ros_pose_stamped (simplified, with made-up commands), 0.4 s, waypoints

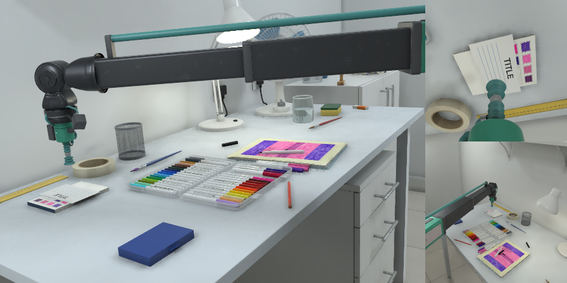R 962 520 86, 0 0 -100, 0 100 0, 40. Camera 132 1074 346, 59 -77 -24, -80 -59 -8
pose: {position: {x: 0.9616, y: 0.5197, z: 0.0857}, orientation: {x: 0.000, y: 1.000, z: 0.001, w: 0.001}}
gripper: {position: 0.0400}

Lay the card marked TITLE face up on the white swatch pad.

pose: {position: {x: 0.9395, y: 0.5193, z: 0.1143}, orientation: {x: 0.000, y: 1.000, z: 0.000, w: 0.000}}
